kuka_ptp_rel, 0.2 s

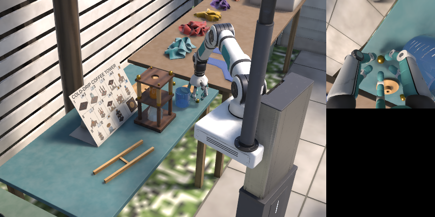R joints 37 73 66 0 40 -34, 578 -382 42, 0 0 -100, 100 -5 0, 44, tips 0 -30 147, 29 -9 146, 18 24 146, -17 24 147, -28 -9 147. Torso joints 846. Base. Camera -607 1284 1438, 53 -61 -59, -75 -66 0

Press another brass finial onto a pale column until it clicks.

PTP_REL {A1 -0.13, A2 1.84, A3 -1.57, A4 0.00, A5 -0.26, A6 0.13}
GRIP(43.9)
